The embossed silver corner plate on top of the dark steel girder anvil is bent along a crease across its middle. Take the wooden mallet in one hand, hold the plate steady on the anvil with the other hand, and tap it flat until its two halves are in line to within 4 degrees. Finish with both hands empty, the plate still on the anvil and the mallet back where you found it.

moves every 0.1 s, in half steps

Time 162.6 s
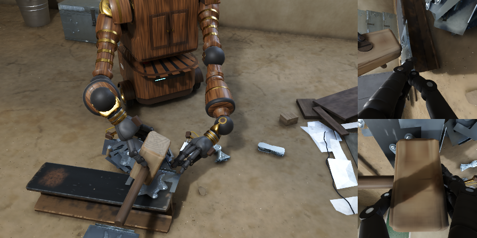C535 R470684468556581483523504597090t500447645i523555646m500555646r477555647e417672554 L496722486428538443530592524000t500477637i523491656m500467657r477490656e534662597

R522282501 Lm500511499
R511312503 Lt500491493
R504358502 Lt500492494m500510499
R498418501 Lt500490492m500509499
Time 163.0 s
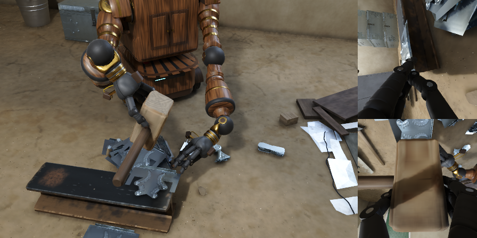C535 R473646469556581482524505597090t500447645i523555646m500555646r477554647e424653544 L496721486428538443530592524000t500477637i523491656m500468657r477490655e534662597

R499464503 Lt500493494m500511499
Lt500492493m500510499
Lt500493494
R500490500 Lt500492494m500510499
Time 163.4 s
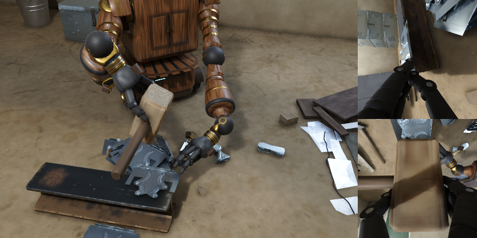C535 R473643469556581482523505597090t500447645i523555646m500555646r477554647e425651543 L496721486428538443530592524000t500477637i523491656m500468656r477490655e534662597

L497494499t500491493m500512498e501490494
L497492499498500501500m500510499e507476489
L499492498t500491492m500512499e505480490
Lt500494494m500510500e504492495
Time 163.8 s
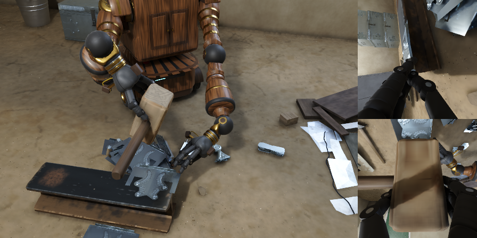C535 R473643469556581482523505597090t500447645i523555646m500555646r477554647e425651543 L496720486427537442530593523000t500475637i523491656m500467656r477490655e535659596

Lt500494493
Lt500493492m500511500
Lt500494494
Lt500493493m500512499
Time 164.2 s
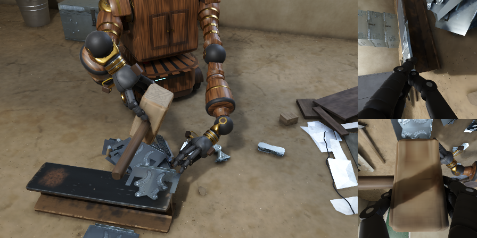C535 R473643468556581482523505597090t500447645i523555646m500555646r477554647e425651543 L496720486427537442530593523000t500476637i523491656m500467657r477490655e535659595

R497492499 Lt500491493m500510499
R496492493 Lt500493494m500510499
R495520492 Lm500512499
R497588495 Lt500492493m500511499
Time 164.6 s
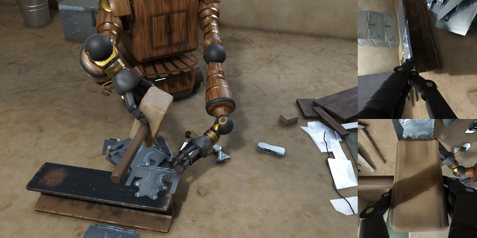C535 R472647467556581482523506597090t500447645i523555646m500555646r477554647e425651543 L496720486427537442530593523000t500476636i523491656m500468656r477490655e535659595

R494660501 Lt500493494
R483704506 Lt500492494m500513498
R470720509 Lt500492493m500510499
R480622510 Lt500493494
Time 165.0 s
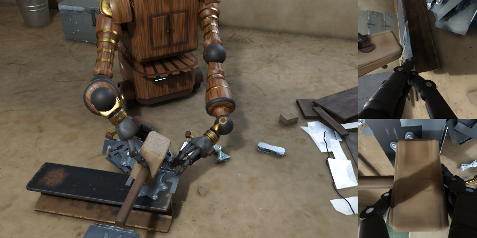C535 R469691468557581482523505597091t500447645i523555646m500555646r477554647e417672555 L496720485427538442530593523000t500475636i523491656m500468656r477490655e535659595

R510432508 Lt500492493m500510500
R524328504 Lt500493493
R521300496 Lt500491490
R507334493 Lt500493493m500511500
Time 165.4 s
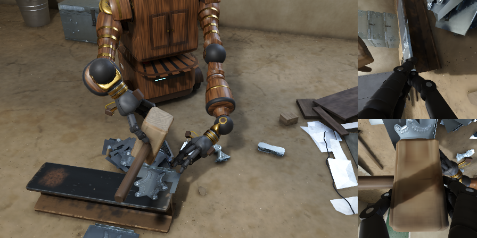C535 R472660468556581482523505597090t500447645i523555646m500555646r477554647e421663549 L496720486427537442530593523000t500475636i523491656m500466656r477490655e535659595

R500356493 Lm500513499
R497428495 Lt500494495m500512499
R499554498 Lt500493494m500513499
R493668500 Lt500494494m500510499
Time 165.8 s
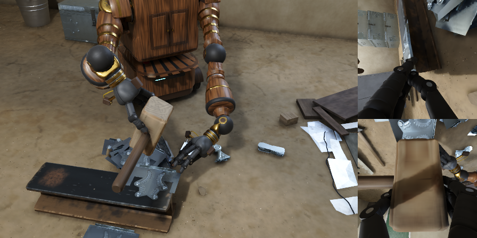C535 R472659467556581482523505597090t500447645i523555646m500555646r477554647e423656545 L496720486427538442530593523000t500476636i523491656m500468656r477490655e535658595

R480712506 Lt500492494m500510499
R470714509
R486586508 Lt500493495
R516398507 Lt500493494m500511499
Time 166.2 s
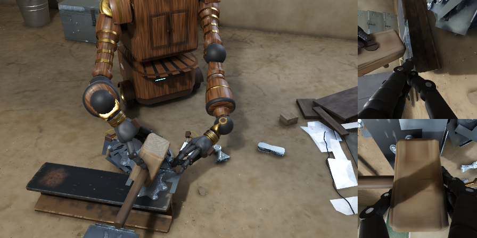C535 R469688469556581482523505597090t500447645i523555646m500555646r477554647e416674556 L496720485427538442530593523000t500475636i523491656m500467656r477490655e535658595

R527318502 Lt500493494
R518306496 Lt500495495e498508504
R506340494 Lt500493494
R500362493 Lt500495495
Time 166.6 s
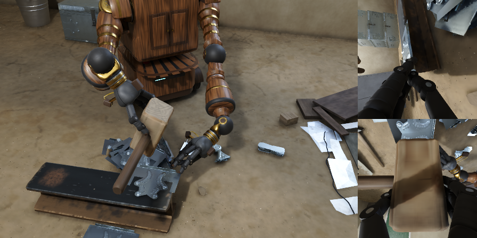C535 R472651468556581482523505597090t500447645i523555646m500555646r477554647e423657546 L496720486427538442530593523000t500475636i523491656m500467656r477490655e535659595

R498452497
R499578498 Lm500511500
R488684500
R477716505
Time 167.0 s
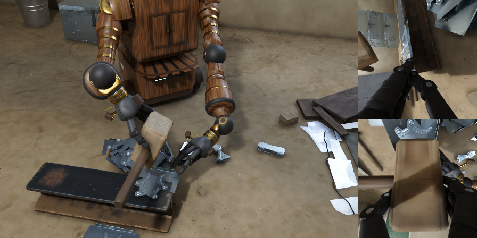C535 R471674467556581483523505597090t500447645i523555646m500555646r477554647e421663549 L496720486427538442530593523000t500476636i523491656m500467656r477490655e535659595

R471702511 Lt500492493m500513499
R492550510 Lt500493494m500511499
R518368505 Lm500513498
R528310499 Lm500510499
